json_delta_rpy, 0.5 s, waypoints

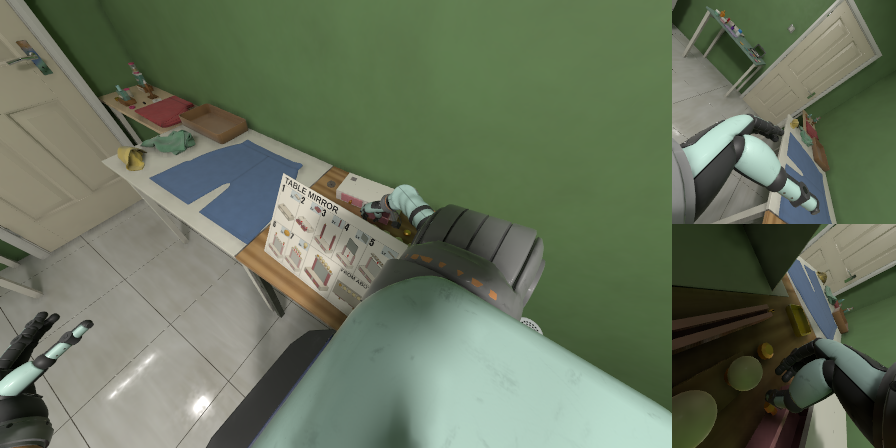R 287 -592 43, 4 -20 -98, 96 29 -2, 22, tips 12 22 104, 18 56 105, 3 56 105. L 406 109 363, 48 -88 1, -84 -46 29, 81, tips 13 10 103, 18 -89 104, 3 -89 105. Base. Head -51 50. Camera 61 -60 713, 37 -50 -79, -78 -63 4

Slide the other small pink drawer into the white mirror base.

{"right": {"position": {"x": 3.8, "y": -21.1, "z": -12.8}, "rotation": {"roll": -0.2, "pitch": -0.2, "yaw": 0.1}, "thumb": {"thumb_x": 0.0, "thumb_y": 0.1, "thumb_z": 0.0}, "index": {"index_x": -0.5, "index_y": 0.0, "index_z": 0.0}, "middle": {"middle_x": -0.5, "middle_y": -0.1, "middle_z": -0.2}}, "left": {"position": {"x": 1.3, "y": -0.7, "z": -0.5}, "rotation": {"roll": 0.0, "pitch": 0.1, "yaw": 0.0}}}
